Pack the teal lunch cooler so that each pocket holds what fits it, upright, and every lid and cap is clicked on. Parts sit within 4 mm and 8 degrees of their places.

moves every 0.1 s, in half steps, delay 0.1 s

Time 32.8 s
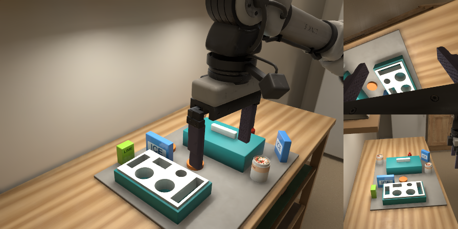C526 R524562345500600500423500436110e600538382

hold
B501498500
B503494501
B505488502
B508481503
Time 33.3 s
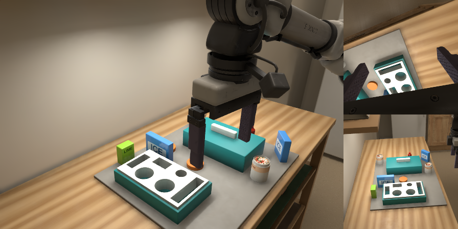C526 R524562347500600500423500436110e600537383

B510475504
B513470505
B515467506
B516464507
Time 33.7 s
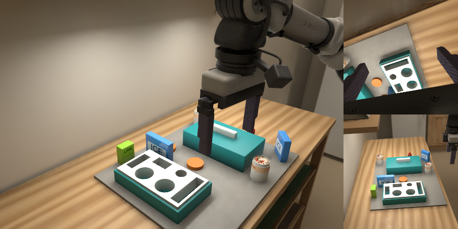C526 R529562357500600500424500435110e604537392

B517461507
B517459507
B517459507
B517460507
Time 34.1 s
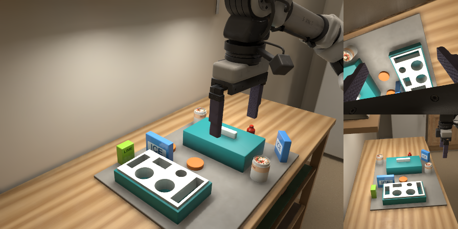C526 R535562371500600500426500433110e609537408

B517462507
B516464506
B514467505
B512472505
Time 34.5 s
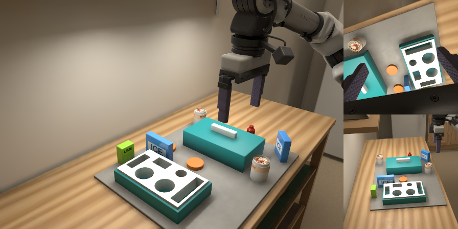C526 R541562386500600500427500432110e615538425

B510477504
B508482503
B505488502
B502495501
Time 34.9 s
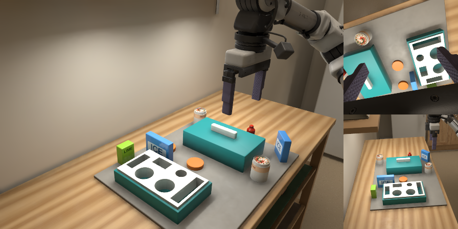C526 R544562394500600500428500431110e618538435

hold
hold
hold
hold
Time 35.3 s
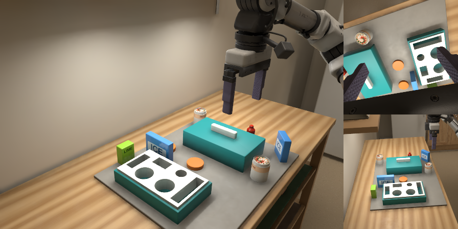C526 R544562394500600500428500431110e618538436

R508512506500504500500
R516528513500508500485
R529550528500512500500
R541568537500518500468
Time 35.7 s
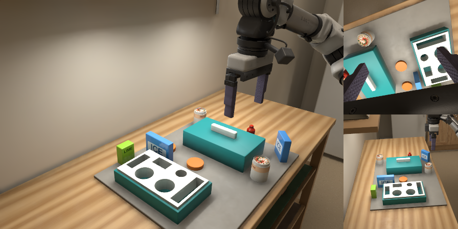C526 R547566397500600500425500434110e621539437

R547578542500522500500e573552508
R549580543500522500473e578552501
R549580543500522500500e579550493
R548580545500522500500e587526474
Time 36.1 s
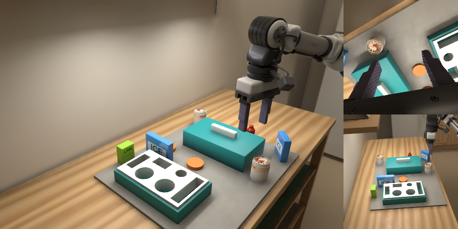C526 R557584406500600500416500446066e636550439

R548582545500522500500e585524469
R549580543500520500500e575538473
R542572538500518500500
R534562532500516500500
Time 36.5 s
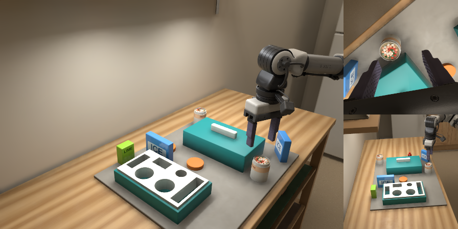C526 R567601416500600500408500461066e654558433

R524544521500512500500
R515526511
R507512505501502498500
hold
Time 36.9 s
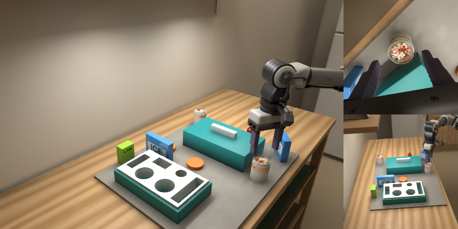C526 R572610420500600500405500467066e661565430

hold
hold
R499516502
R499534502
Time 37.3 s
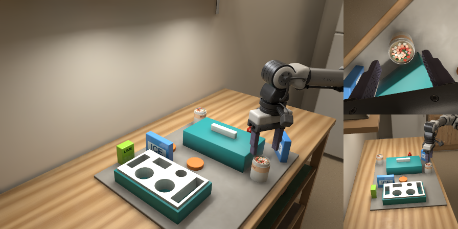C526 R572610420500600500405500468066e661565430

R497550501
R500554500502502501500
R500544500
R500528500
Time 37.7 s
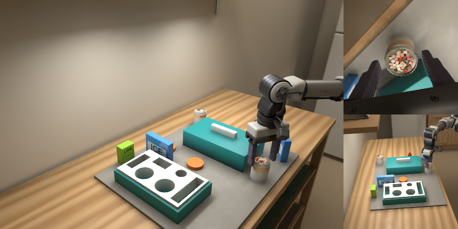C526 R572621421500600501405500469066e661570431

hold
hold
R500500500
R500500500500500500482
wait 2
